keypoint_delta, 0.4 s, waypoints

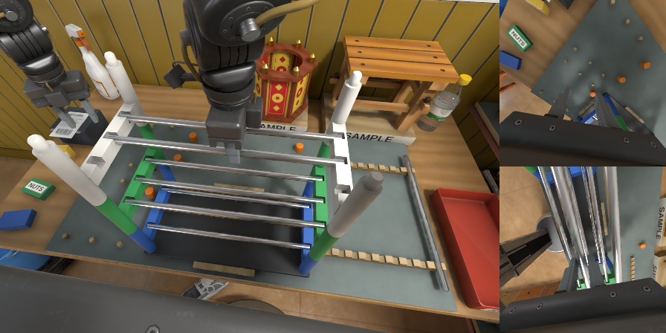R -26 336 274, 1 100 0, 14 0 99, 19. L -431 437 460, 0 100 0, 93 0 36, 44. Base. Head 9 54. Camera 717, 0 81 58, 100 0 0

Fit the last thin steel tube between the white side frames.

R500491500499500491502500509 L500499500 B500500500
